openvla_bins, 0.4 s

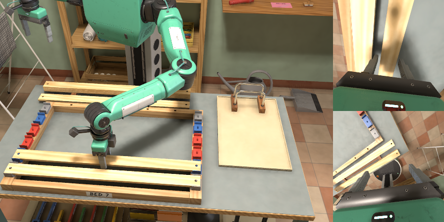R -524 -308 1420, 1 76 66, -89 -30 35, 110. L -221 173 1259, 0 76 66, 9 -65 75, 56. Base. Camera 1012, 0 -76 -65

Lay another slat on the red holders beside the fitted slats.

128 128 128 128 128 128 255 128 104 122 128 128 128 130 128 128 128
